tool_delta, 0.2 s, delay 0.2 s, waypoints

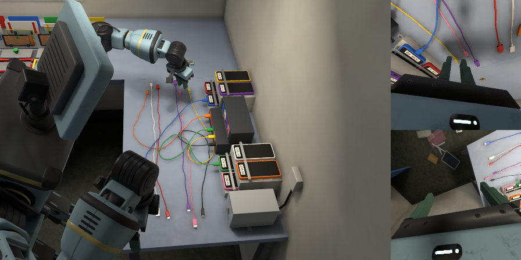R -75 802 413, 0 100 0, 7 0 100, 110. L 19 1091 1248, 16 96 20, -78 0 62, 21. Base. Camera 1184, 5 74 67, 100 -7 0

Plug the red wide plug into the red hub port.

R500500500500500500500 L515562510487501453500 B500500500
